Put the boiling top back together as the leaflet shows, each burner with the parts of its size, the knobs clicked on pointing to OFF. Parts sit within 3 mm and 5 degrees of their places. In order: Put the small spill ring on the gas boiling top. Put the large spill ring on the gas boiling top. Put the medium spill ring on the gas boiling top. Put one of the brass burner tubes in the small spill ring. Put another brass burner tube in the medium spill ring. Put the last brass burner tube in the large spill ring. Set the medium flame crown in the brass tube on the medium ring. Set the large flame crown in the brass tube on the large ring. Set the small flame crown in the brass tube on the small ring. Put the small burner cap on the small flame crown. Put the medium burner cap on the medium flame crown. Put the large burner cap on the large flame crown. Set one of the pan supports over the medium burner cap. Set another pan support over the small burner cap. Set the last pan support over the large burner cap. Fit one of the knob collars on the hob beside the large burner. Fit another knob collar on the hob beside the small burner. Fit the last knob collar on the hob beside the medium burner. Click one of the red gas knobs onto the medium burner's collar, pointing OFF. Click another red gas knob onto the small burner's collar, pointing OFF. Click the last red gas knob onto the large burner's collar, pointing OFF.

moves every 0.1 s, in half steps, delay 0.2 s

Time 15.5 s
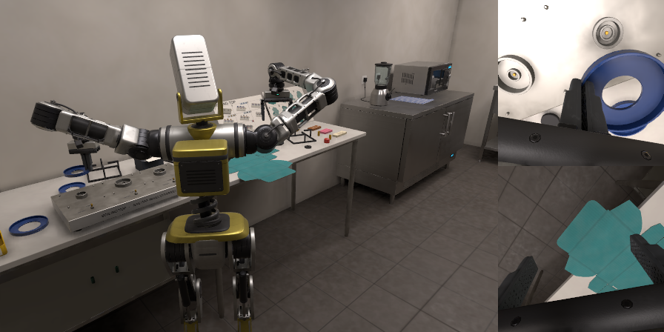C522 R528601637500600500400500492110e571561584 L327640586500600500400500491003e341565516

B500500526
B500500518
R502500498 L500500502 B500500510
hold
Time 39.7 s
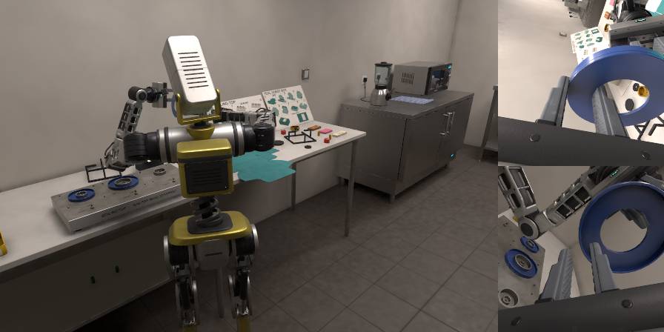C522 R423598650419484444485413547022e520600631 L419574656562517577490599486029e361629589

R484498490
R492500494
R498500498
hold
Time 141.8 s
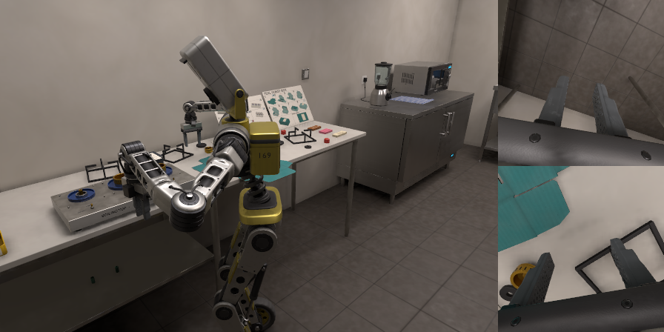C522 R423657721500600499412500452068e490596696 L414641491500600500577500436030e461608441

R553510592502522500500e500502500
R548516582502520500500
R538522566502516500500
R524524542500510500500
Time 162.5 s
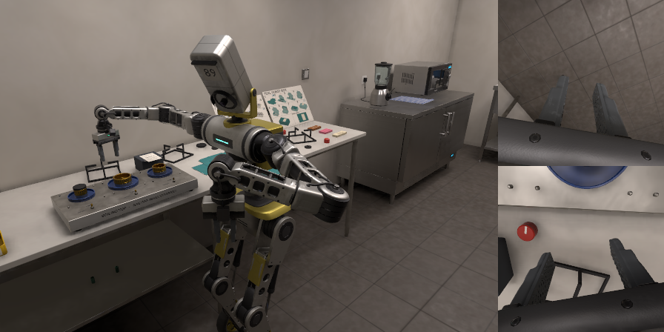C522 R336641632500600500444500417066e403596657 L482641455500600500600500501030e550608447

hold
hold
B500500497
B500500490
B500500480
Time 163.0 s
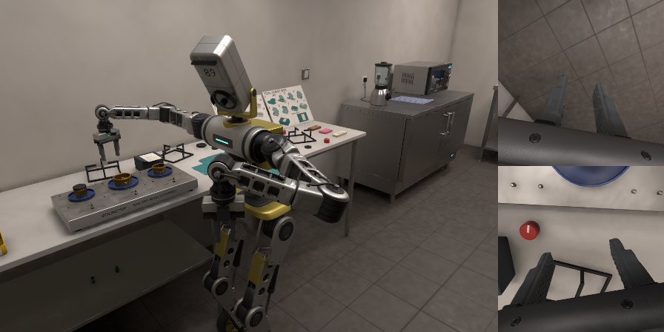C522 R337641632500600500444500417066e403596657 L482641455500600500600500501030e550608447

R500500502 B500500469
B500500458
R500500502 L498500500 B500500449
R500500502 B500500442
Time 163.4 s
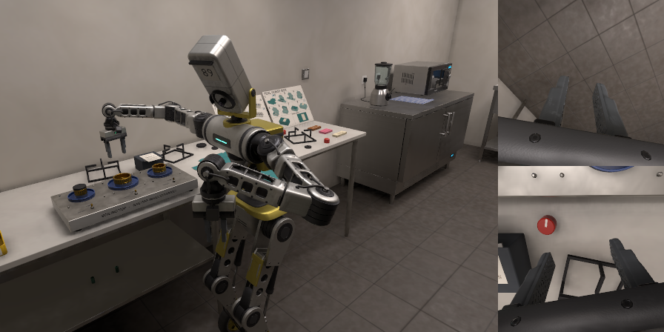C522 R343641647500600500437500423066e412596665 L472641457500600500600500491030e539608442

R500500502 B500500435
B500500430
L500500502 B500500426
R502500500 B500500424
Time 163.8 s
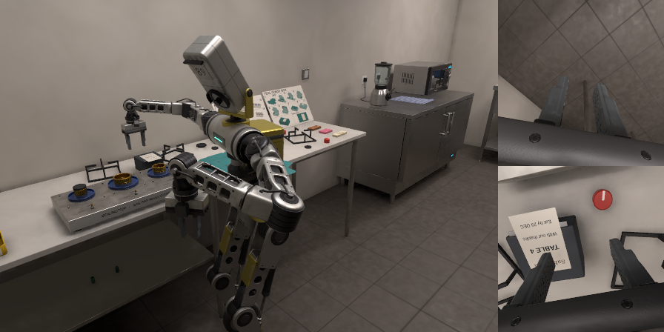C522 R362641676500600500423500437066e434596680 L451641465500600500596500472030e513609436

B500500423
B500500424
B500500427
B500500431
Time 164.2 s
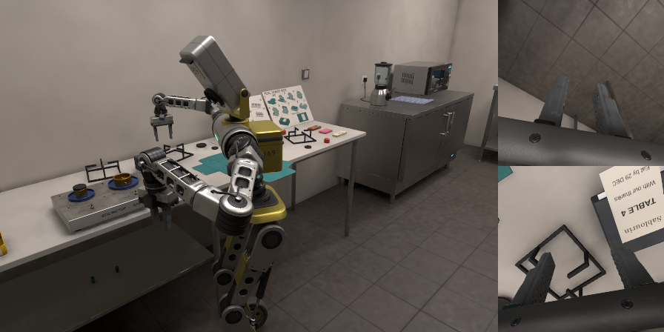C522 R393641705500600500410500457066e463596692 L428641479500600500587500450030e482609436

B500500436
B500500442
R498500500 B500500450
B500500459
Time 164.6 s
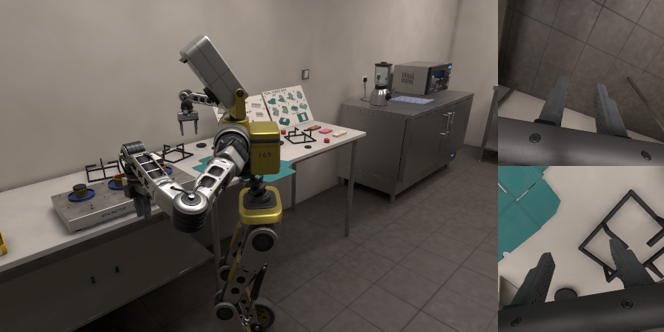C522 R419641721500600500404500474066e483596696 L413641493500600500576500435030e462609440

L500500498 B500500469
B500500480
R498500498 B500500490
R496500498 L500500498
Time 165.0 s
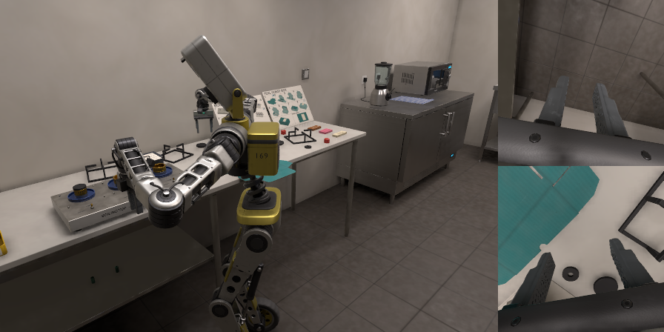C522 R438641730500600500401500486066e502596697 L405641503500600500568500427030e444609447

hold
hold
hold
R494508518508500502518
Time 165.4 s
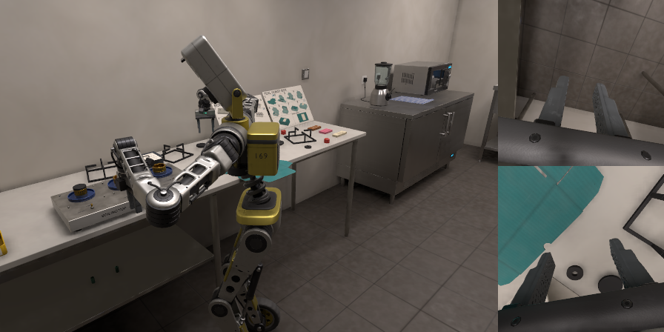C522 R439641730500600500401500486066e502596697 L405641503500600500568500426030e444608447

R486518540518500502500
R478526558528500502500
R474532570534500504500
R474534576536500506500
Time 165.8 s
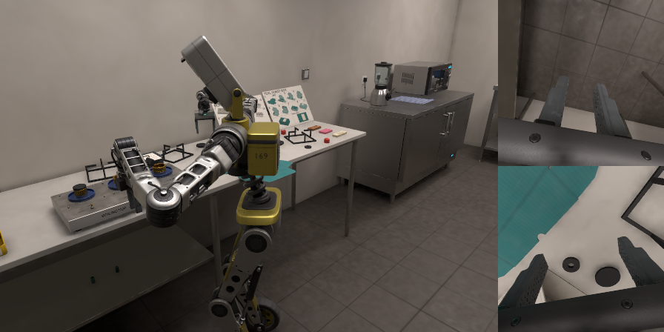C522 R436645738498599512401500486084e500597697 L405641503500600500568500426030e444608447

R472532578538500506500
R472530576538500506500
R472532576538500506500
R472532576538498506500
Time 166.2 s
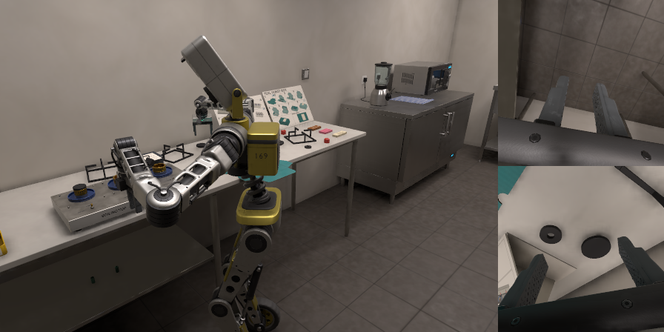C522 R430652754495592539401500486084e495598697 L405641503500600500568500426030e444608447

R472534574536498504500
R476536566534500504500
R480536554528500504500
R486532536518500504500
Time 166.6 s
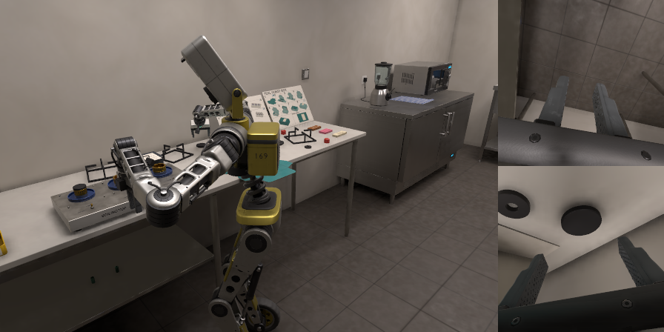C522 R424660770492578562401500486084e487603697 L405641503500600500568500426030e444608447

R492528518510500502500
R498516506
R500504502
hold
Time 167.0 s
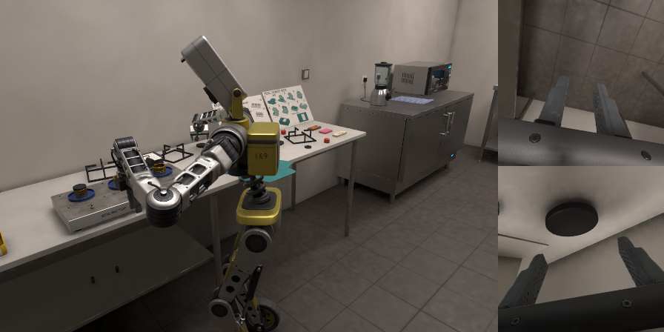C522 R422666775490572568401500486084e482606696 L405641503500600500568500426030e444608447

hold
R502516500
R506530502
R506534502
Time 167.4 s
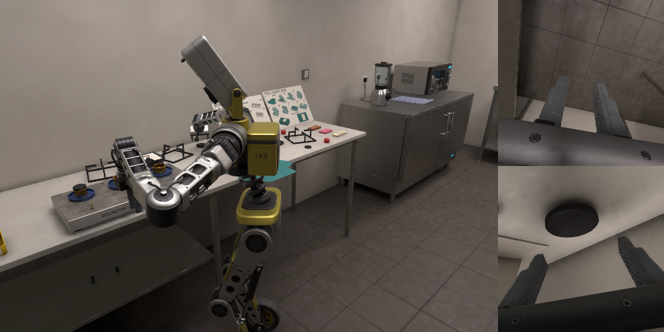C522 R422667775490572568401500486084e482606696 L405641503500600500568500426030e444608447

R504532500
R500526498
R500518500
R500510500
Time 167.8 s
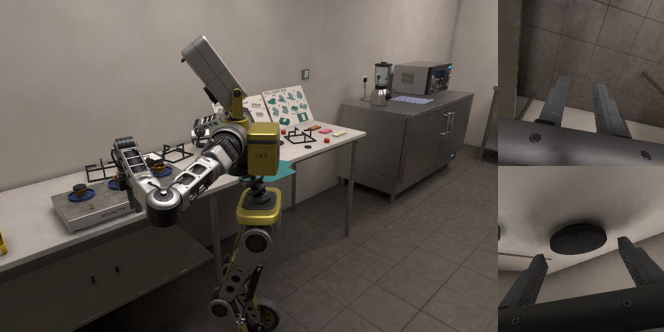C522 R423673776490572568401500486084e481608696 L405641503500600500568500426030e444608447

hold
hold
R500500500500500500460
R500500500500500500460
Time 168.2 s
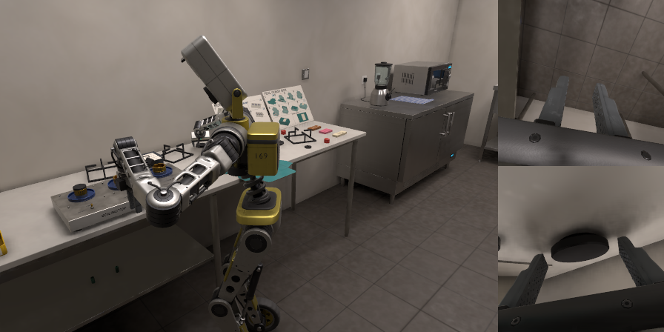C522 R423675776490572568401500486084e480609695 L405641503500600500568500426030e444608447

R500500500500500500460
R500500500500500500490
R500500500500500500490
R500500500500500500490
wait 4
R498482490
R496466476500498500500
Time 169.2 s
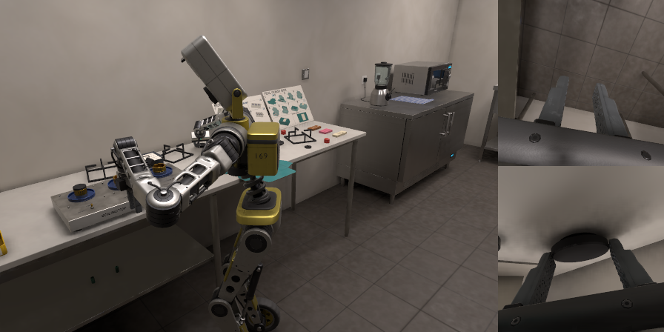C522 R423675776490572568401500486064e480609695 L405641503500600500568500426030e444608447

R492454454502496502500
R486452430502494502500
R483454414500494500500
R483458410500494500500
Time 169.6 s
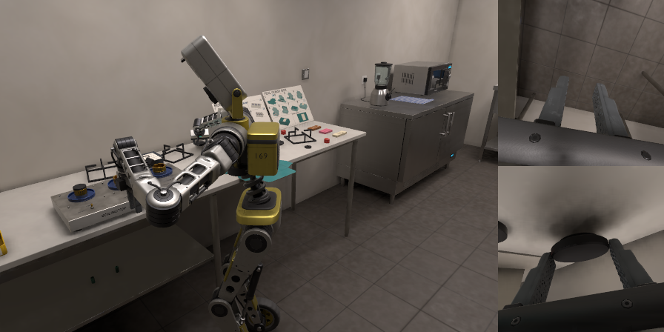C522 R422668768489572569401500484064e489604697 L405641503500600500568500426030e444608447

R483462408500492500500
R481462408500492500500
R481462408500494500500
R481464406500494500500
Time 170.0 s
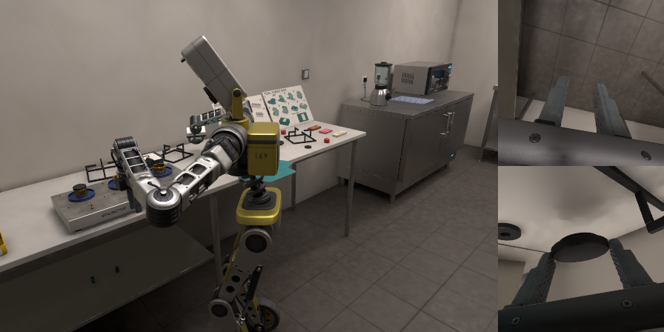C522 R418660750485572568402500479064e494601697 L405641503500600500568500426030e444608447

R481462408500492500500
R481462408500492500500
R481462406500492502500
R481464406500492500500
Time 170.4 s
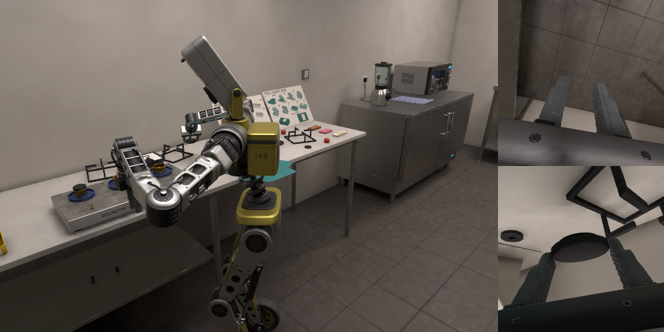C522 R414651727481572567404500473064e495600697 L405641503500600500568500426030e444608447

R481464406500492500500e466502502
R483464408500494500500e462500500
R484466420500494500500e460500498
R484474432500494500500
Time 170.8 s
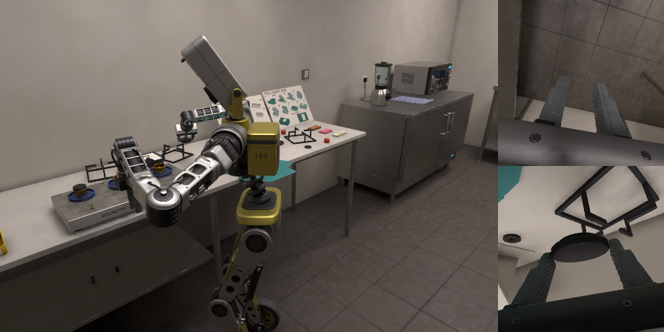C522 R411645709478572566405500468064e491600697 L405641503500600500568500426030e444608447

R488482450500496500500
R492488468500498500500
R496492484
hold
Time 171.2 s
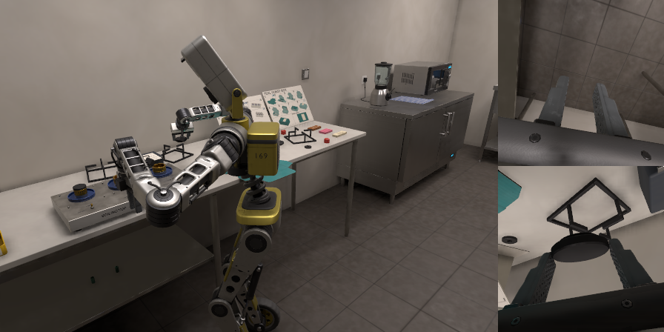C522 R408639693475572565407500464064e482601696 L405641503500600500568500426030e444608447

hold
hold
B497500504
B488500517
B476499534
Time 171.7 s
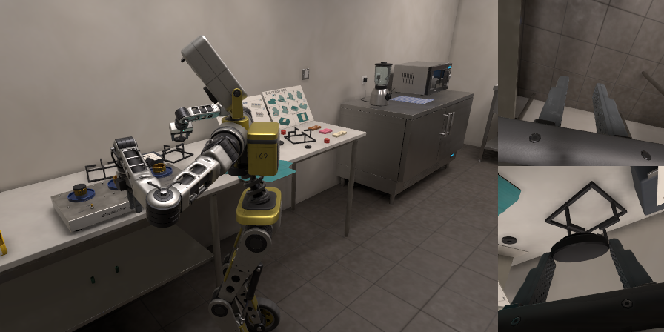C522 R407638692475572565407500464064e481601696 L405641503500600500568500426030e445608446

R502494496 B465498549
L504498498 B457498559
L504500498 B454498563
B456498561
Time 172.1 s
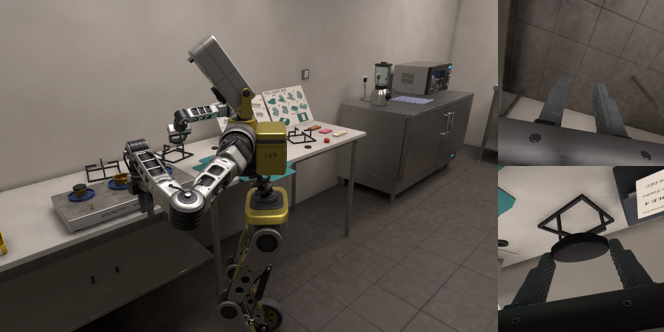C522 R404638680468572561412500453064e477601692 L425641492500600500576500435030e476608439

R500500500500498500500 B462498554
B471498542
L496500500 B483499525
R500500502 B494500509
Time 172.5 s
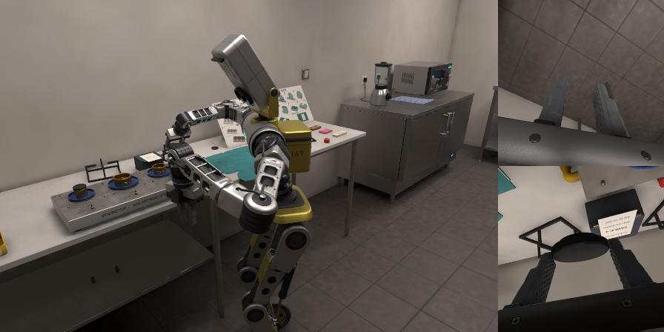C522 R404638662458572555421500439064e474601686 L455641480500600500585500448030e508608436

L494500502
hold
L500500500
hold
